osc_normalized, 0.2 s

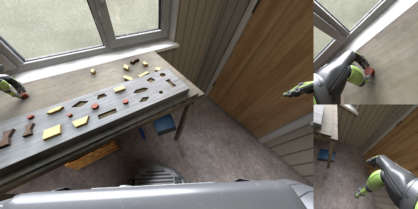R 278 -470 161, 1 0 -100, 99 -16 1, 96, tips 15 -12 123, 21 106 124, 4 106 125, -13 107 122, -28 104 102. L 505 682 46, 1 1 -100, -89 -45 -1, 27, tips 15 -24 124, 24 -66 125, 6 -66 125, -10 -41 62, -21 -39 56. Base. Head -2 51. Camera 95 -3 425, 63 -3 -78, -4 -100 0

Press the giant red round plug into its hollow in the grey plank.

[0.000, 0.000, 0.000, 0.000, 0.000, 0.000, -1.00, 0.000, 0.000, 0.000, 0.000, 0.000, 0.000, 0.000, 0.000, 0.000, 0.000, 0.000, 0.000, 0.000, 0.000, 0.000, 0.003, 0.001, 0.002, 0.000, 0.000, 0.000, 0.75, -0.006, 0.041, 0.004, 0.004, -0.023, 0.005, -0.001, -0.016, 0.004, 0.000, 0.000, 0.000, 0.000, 0.000, 0.000, 0.000, 0.000, 0.000, 0.000, 0.000]
